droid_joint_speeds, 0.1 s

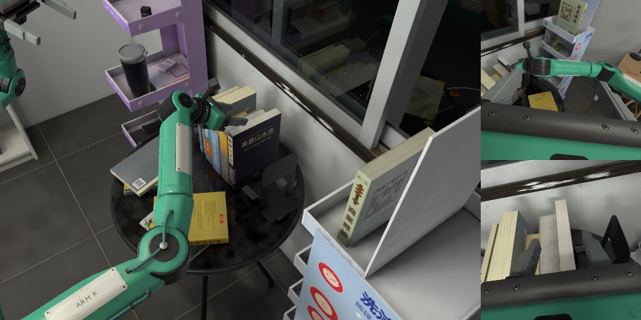R joints 90 -1 -77 59 -147 71 63, 850 87 316, 84 1 -54, 2 -100 0, 62. L joints 86 48 -16 107 -77 89 13, 493 253 634, 52 -78 -34, -82 -57 6, 110. Torso joints 501. Camera 373 -647 1118, 37 55 -75, 83 -56 -1

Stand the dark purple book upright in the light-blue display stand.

[-0.09, -0.12, -0.04, -0.35, -0.05, -0.26, -0.06, 0.44, 0.00, 0.00, 0.00, -0.01, 0.00, 0.00, -0.01, 0.00, -0.001]
